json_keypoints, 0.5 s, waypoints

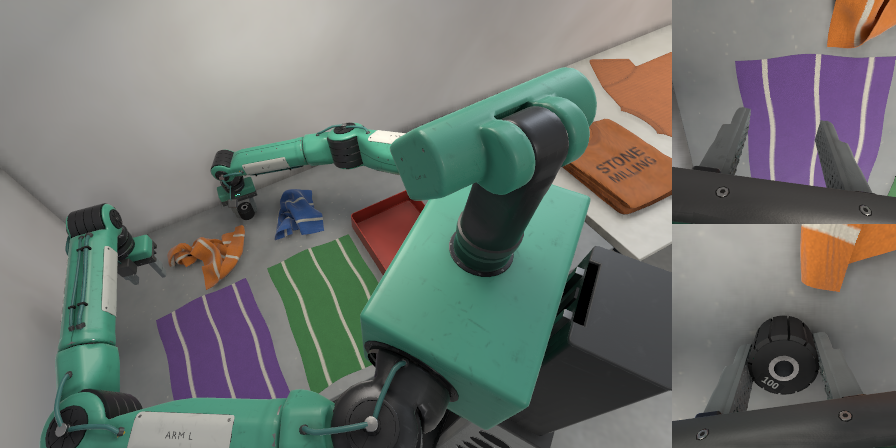R 779 -140 23, 0 0 -100, 61 79 0, 49. L 712 219 215, 0 0 -100, -68 -73 0, 55. Base. Camera 51 301 957, 37 -46 -80, -85 -53 -9
{"right": {"points": [779.0, -140.1, 143.2, 758.6, -167.3, 23.1, 800.3, -112.9, 23.2]}, "left": {"points": [711.9, 218.5, 335.1, 686.7, 191.1, 215.0, 737.8, 246.0, 215.1]}, "base": [0.0, 0.0, 0.000]}

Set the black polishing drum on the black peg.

{"right": {"points": [771.7, -145.4, 221.3, 755.7, -167.4, 101.4, 788.2, -125.0, 101.2]}, "left": {"points": [711.9, 218.6, 335.0, 686.5, 191.1, 214.9, 738.0, 246.4, 215.2]}, "base": [0.1, 0.0, 0.001]}
